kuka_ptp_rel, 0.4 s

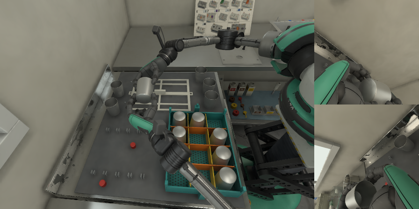R joints 84 46 -63 93 103 -35 89, 638 -27 247, 0 100 -1, 87 0 -50, 51, tips 15 13 124, 24 78 125, 6 78 125, -10 42 56, -22 41 51. L joints 73 47 -57 96 108 -20 64, 636 34 244, 1 -100 5, -98 0 18, 46, tips 15 -15 125, 24 -75 126, 6 -76 127, -10 -41 66, -21 -39 59. Torso joints 177. Base. Camera 533 397 624, 11 -66 -74, -99 -9 -7

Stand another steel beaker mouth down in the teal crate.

R: PTP_REL {A1 0.08, A2 -0.02, A3 0.00, A4 0.02, A5 -0.05, A6 -0.04, A7 0.11}
R: GRIP(49.8)
R: SET_thumb({thumb_x -1.7, thumb_y -23.7, thumb_z 3.9})
R: SET_index({index_x 1.1, index_y 11.7, index_z 1.8})
R: SET_middle({middle_x 0.4, middle_y 10.9, middle_z 2.6})
L: PTP_REL {A1 0.20, A2 0.12, A3 -0.12, A4 0.16, A5 -0.17, A6 0.04, A7 0.37}
L: GRIP(29.9)
L: SET_thumb({thumb_x 1.8, thumb_y -16.3, thumb_z -4.2})
L: SET_index({index_x -0.8, index_y 7.2, index_z -2.0})
L: SET_middle({middle_x 0.0, middle_y 9.1, middle_z -2.8})
L: SET_ring({ring_x 0.1, ring_y 0.0, ring_z -4.3})
L: SET_little({little_x 1.5, little_y -0.1, little_z -2.8})
